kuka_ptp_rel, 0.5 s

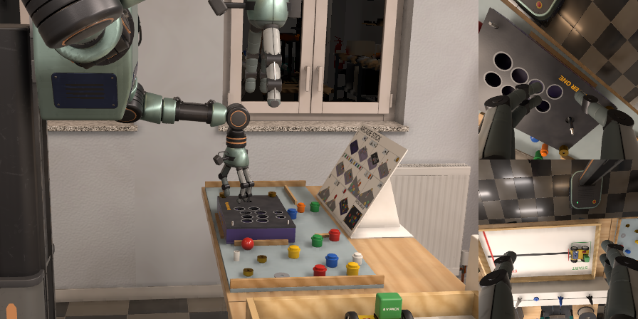R joints 28 98 125 -67 109 127, 330 -399 534, 0 0 -100, 0 100 0, 126, tips 0 -75 146, 12 74 147, -12 74 147. L joints -4 47 90 47 -86 -55, 397 498 107, -1 1 -100, -57 82 1, 50, tips 0 34 145, 12 -33 146, -12 -34 146. Torso joints 906. Base. Camera 180 -1311 649, 12 96 -23, 99 -12 2

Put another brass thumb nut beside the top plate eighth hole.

R: PTP_REL {A1 0.07, A2 -0.12, A3 0.01, A4 -0.04, A5 0.12, A6 0.05}
L: PTP_REL {A1 3.87, A2 -22.05, A3 9.28, A4 -21.71, A5 -12.47, A6 40.28}
L: GRIP(49.6)
